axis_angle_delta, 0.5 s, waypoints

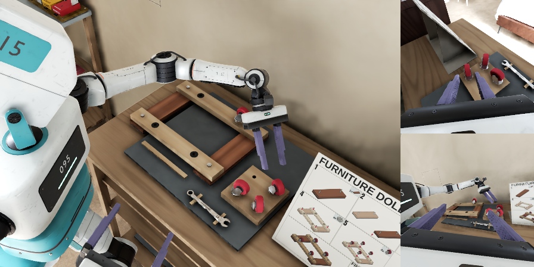R 353 -68 255, 15 99 -7, 94 -16 -29, 128. L 638 291 128, 35 -58 -74, -86 -52 0, 48. Base. Camera 585 -517 1076, -15 67 -73, 98 22 1

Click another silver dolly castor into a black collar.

left position: 1.9 -3.3 -6.3; rotation: -0.74 -0.65 0.16 0.6
base: 0.0 0.0 0.0
